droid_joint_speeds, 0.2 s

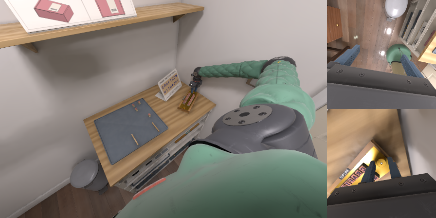R joints 42 81 -70 81 87 -61 9, 602 -816 48, 0 0 -100, -16 -99 0, 34. L joints -9 84 2 128 81 -88 38, 523 505 285, 0 0 -100, 0 -100 0, 110. Torso joints 827. Base. Head -38 49. Camera 119 -50 782, 51 -40 -76, -62 -78 0

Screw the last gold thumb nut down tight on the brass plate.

[-0.05, -0.01, 0.06, -0.01, 0.00, -0.01, -1.99, 0.70, 0.00, 0.00, 0.00, 0.00, 0.00, 0.00, 0.00, 0.00, 0.000, 0.000, 0.000, 0.00, 0.00, 0.00]
